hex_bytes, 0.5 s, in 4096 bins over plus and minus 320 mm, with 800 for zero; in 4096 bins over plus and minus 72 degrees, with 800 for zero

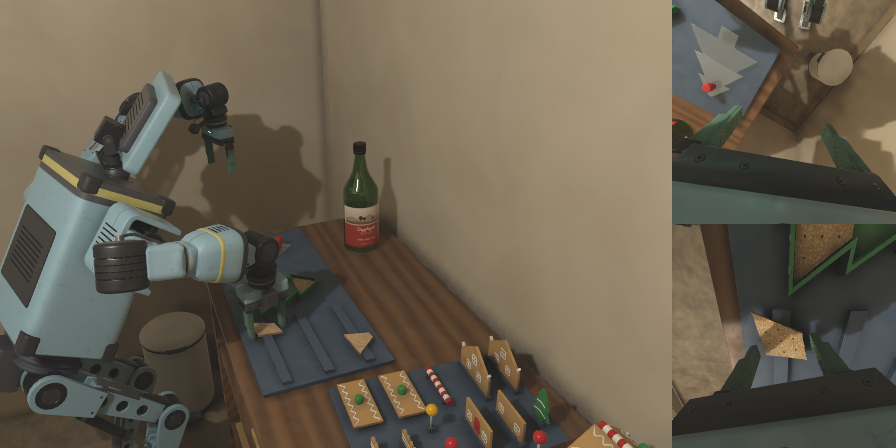R -192 818 1157, 0 100 0, 83 0 56, 70. L -372 610 1715, 0 100 0, -65 0 76, 110. Base. Camera 855, -1 43 90, 100 3 0

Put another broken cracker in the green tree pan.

7FF8017EE8008008008AD800800800800800800000800800800
